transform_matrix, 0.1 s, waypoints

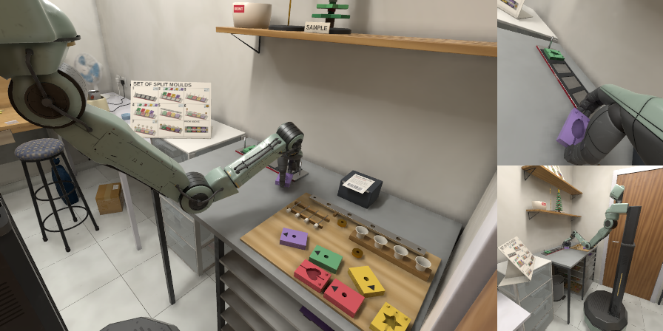R 732 -130 47, 2 1 -100, 90 44 2, 71, tips 19 11 149, 31 101 150, 9 101 150, -13 49 72. Base. Camera -36 -655 594, 64 60 -48, 70 -71 3
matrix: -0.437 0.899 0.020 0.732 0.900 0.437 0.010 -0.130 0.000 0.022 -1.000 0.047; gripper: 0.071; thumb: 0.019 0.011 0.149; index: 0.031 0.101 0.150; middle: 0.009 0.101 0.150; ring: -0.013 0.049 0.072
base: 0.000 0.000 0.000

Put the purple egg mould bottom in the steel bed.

matrix: -0.257 0.966 0.031 0.759 0.966 0.257 -0.006 -0.103 -0.014 0.028 -1.000 0.054; gripper: 0.056; thumb: 0.020 0.030 0.148; index: 0.030 0.093 0.150; middle: 0.008 0.089 0.149; ring: -0.013 0.050 0.070
base: 0.000 0.000 -0.001
